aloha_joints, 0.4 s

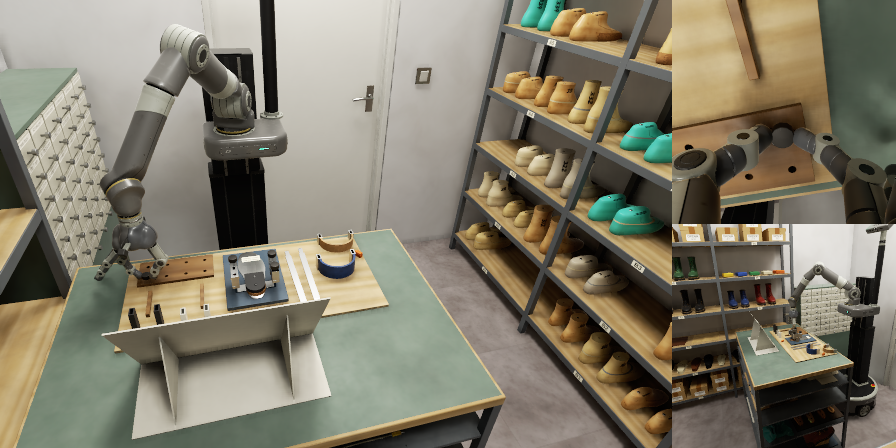R joints 20 49 -18 99 13 41 43, 526 -314 42, 0 0 -100, -26 -96 0, 19, tips 0 -24 175, 30 116 164, 0 19 178, -30 116 164. Torso joints 863. Base. Camera 1594 -71 858, -80 25 -55, 27 96 4
[0.347, 0.849, -0.319, 1.735, 0.229, 0.720, 0.746, 0.13, 0.000, -0.024, 0.175, 0.030, 0.116, 0.164, 0.000, 0.019, 0.178, -0.030, 0.116, 0.164, 0.863, 0.000, 0.000, 0.000]

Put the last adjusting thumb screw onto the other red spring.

[0.345, 0.842, -0.322, 1.737, 0.225, 0.726, 0.746, 0.03, 0.000, -0.015, 0.173, 0.030, 0.103, 0.173, 0.000, 0.007, 0.174, -0.030, 0.103, 0.173, 0.863, 0.000, 0.000, 0.000]
